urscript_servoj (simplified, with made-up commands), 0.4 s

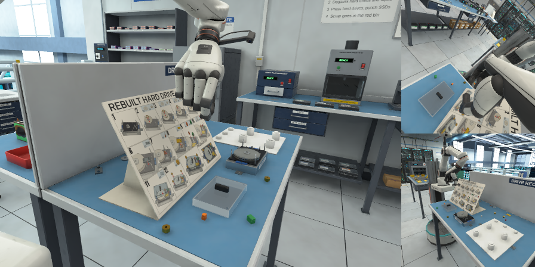R joints 16 37 69 -68 138 103, 555 -219 219, 0 0 -100, -99 -14 0, 20, tips 24 37 154, 24 96 156, 9 62 106, -14 57 94, -30 55 85. Torso joints 590. Base. Camera -11 -374 369, 91 28 -31, 30 -95 4
servoj([0.2802, 0.6396, 1.2076, -1.1794, 2.4109, 1.7932])
rq_move(217)
set_thumb([0.024, 0.037, 0.154])
set_index([0.024, 0.096, 0.156])
set_middle([0.009, 0.062, 0.106])
set_ring([-0.014, 0.057, 0.094])
set_little([-0.030, 0.055, 0.085])
set_torso([0.590])
set_base([0.000, 0.000, 0.0000])

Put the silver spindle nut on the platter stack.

servoj([0.2794, 0.6417, 1.2055, -1.1812, 2.4135, 1.7916])
set_middle([0.009, 0.061, 0.106])
set_little([-0.029, 0.056, 0.085])
set_base([0.031, 0.090, -0.1019])
